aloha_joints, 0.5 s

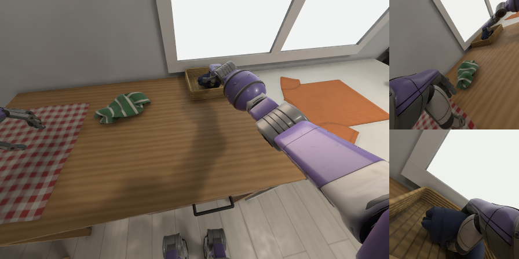R joints 86 13 -40 45 14 -36 30, 794 -164 840, 37 0 -93, 93 0 37, 16, tips 14 27 124, 21 58 125, 4 59 125, -12 53 121. L joints 75 110 -63 112 123 -27 -34, 423 438 951, 16 -6 -98, -92 35 -18, 50, tips 15 -14 124, 21 -79 125, 4 -80 126, -13 -80 122. Torso joints 390. Base. Head -6 54. Camera 172 -8 1259, 59 -6 -81, -10 -99 0
[1.308, 1.913, -1.099, 1.960, 2.153, -0.470, -0.602, 0.53, 0.015, -0.014, 0.124, 0.021, -0.079, 0.125, 0.004, -0.080, 0.126, -0.013, -0.080, 0.122, 1.501, 0.226, -0.705, 0.788, 0.243, -0.631, 0.525, 0.17, 0.014, 0.027, 0.124, 0.021, 0.058, 0.125, 0.004, 0.059, 0.125, -0.012, 0.053, 0.121, 0.390, 0.000, 0.000, 0.000, -0.105, 0.942]

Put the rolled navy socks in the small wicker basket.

[1.308, 1.913, -1.099, 1.960, 2.154, -0.470, -0.602, 0.53, 0.015, -0.013, 0.124, 0.021, -0.079, 0.125, 0.004, -0.080, 0.126, -0.013, -0.080, 0.122, 1.495, 0.224, -0.703, 0.784, 0.237, -0.623, 0.528, 0.18, 0.015, 0.026, 0.125, 0.021, 0.060, 0.126, 0.004, 0.060, 0.126, -0.013, 0.055, 0.122, 0.390, 0.000, 0.000, 0.000, -0.106, 0.942]
